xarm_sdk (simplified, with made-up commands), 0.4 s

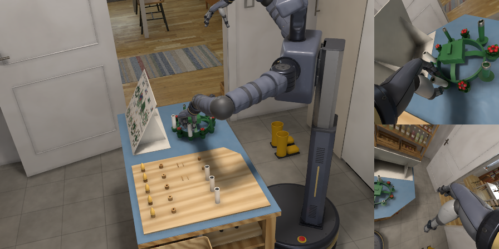R 481 -167 480, 0 0 -100, 100 0 0, 96, tips 15 -12 123, 21 106 124, 4 106 125, -13 107 122, -28 104 102. L 519 217 76, 0 0 -100, -89 45 0, 31, tips 15 -24 124, 24 -70 125, 6 -70 125, -10 -41 64, -22 -40 58. Base. Camera -154 1746 1161, 35 -77 -54, -93 -36 -8
right.set_servo_cartesian([481.2, -166.5, 480.5, -180.0, 0.0, 90.0])
right.set_gripper_position(850)
right.move_thumb(14.9, -12.0, 123.1)
right.move_index(21.1, 105.6, 124.2)
right.move_middle(4.0, 106.3, 125.3)
right.move_ring(-12.5, 106.7, 121.6)
right.move_little(-28.1, 104.4, 102.2)
left.set_servo_cartesian([519.2, 216.9, 76.3, -179.8, 0.0, -116.6])
left.set_gripper_position(272)
left.move_thumb(15.0, -23.9, 124.1)
left.move_index(23.9, -69.7, 125.0)
left.move_middle(6.1, -69.7, 125.2)
left.move_ring(-9.8, -41.2, 64.0)
left.move_little(-21.9, -40.1, 57.5)
base.move(0.0, 0.0, 0.0)

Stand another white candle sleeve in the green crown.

right.set_servo_cartesian([481.2, -166.6, 480.5, -180.0, 0.0, 90.0])
left.set_servo_cartesian([518.8, 217.3, 90.1, -179.8, 0.0, -116.6])
left.move_thumb(14.4, -23.3, 124.1)
left.move_index(23.9, -69.8, 125.0)
left.move_middle(6.1, -70.3, 125.2)
left.move_ring(-9.8, -40.2, 65.4)
left.move_little(-21.1, -39.5, 59.2)
base.move(-0.2, 0.0, 0.0)
